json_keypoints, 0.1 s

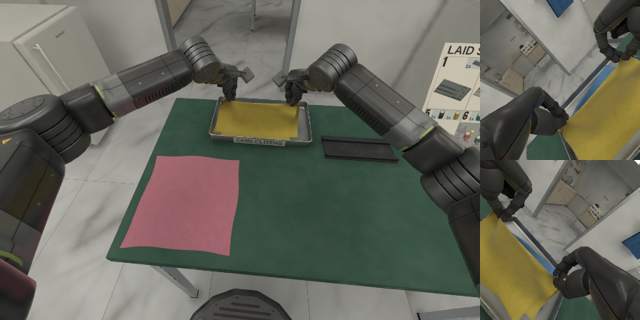R 660 -93 105, 16 0 -99, 95 26 15, 0, tips 16 41 123, 23 56 125, 7 55 125, -10 43 56, -22 42 51. L 666 97 105, 15 0 -99, -96 25 -15, 0, tips 14 -42 124, 24 -46 124, 6 -50 125, -11 -43 56, -22 -42 51. Base. Head 6 49. Camera 95 8 518, 62 6 -78, 10 -100 0
{"right": {"points": [641.1, -93.9, 223.1, 650.4, -96.1, 103.1, 669.5, -90.8, 106.1], "thumb": [15.8, 41.3, 122.8], "index": [22.9, 56.1, 125.2], "middle": [7.4, 54.6, 124.8], "ring": [-10.1, 42.8, 55.9], "little": [-22.0, 42.1, 51.0]}, "left": {"points": [647.6, 97.6, 223.3, 656.4, 99.5, 103.2, 675.6, 94.5, 106.2], "thumb": [13.6, -42.4, 124.1], "index": [24.0, -45.9, 124.2], "middle": [6.0, -49.8, 124.8], "ring": [-10.5, -43.2, 55.7], "little": [-22.0, -41.6, 50.9]}, "base": [0.0, 0.0, 0.000], "head": [0.098, 0.850]}

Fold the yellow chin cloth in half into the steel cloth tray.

{"right": {"points": [642.5, -94.9, 222.0, 651.4, -97.1, 102.0, 670.4, -91.9, 104.9], "thumb": [19.7, 71.2, 106.9], "index": [20.4, 39.6, 117.8], "middle": [4.9, 39.3, 116.5], "ring": [-10.6, 42.3, 56.4], "little": [-21.4, 41.5, 51.3]}, "left": {"points": [648.6, 97.4, 222.1, 657.5, 99.5, 102.1, 676.6, 94.4, 105.0], "thumb": [19.3, -76.9, 105.2], "index": [17.8, -31.3, 116.4], "middle": [4.4, -33.6, 114.9], "ring": [-10.8, -43.5, 55.4], "little": [-21.4, -41.1, 51.5]}, "base": [0.1, 0.0, 0.000], "head": [0.101, 0.849]}
